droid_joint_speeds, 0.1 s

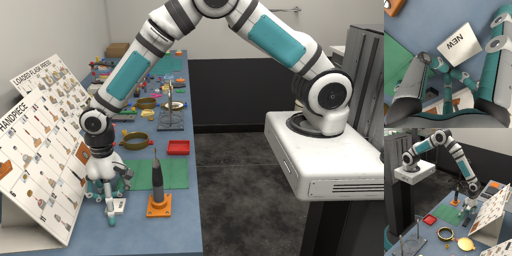R joints -3 44 95 0 40 4, 627 26 1, 0 0 -100, 100 -3 0, 7, tips 0 -10 132, 107 -35 134, 7 10 132, -7 10 132, -109 -35 132. Torso joints 695. Base. Camera 392 720 558, -1 -90 -44, -100 1 -1

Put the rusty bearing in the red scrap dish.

[-0.01, -0.14, 0.05, 0.00, 0.09, 0.01, 1.00, 0.000, -0.018, 0.020, -0.011, 0.006, 0.007, 0.011, -0.001, 0.010, -0.011, 0.009, 0.009, 0.012, 0.003, 0.009, 0.000, 0.000, 0.000, 0.00]
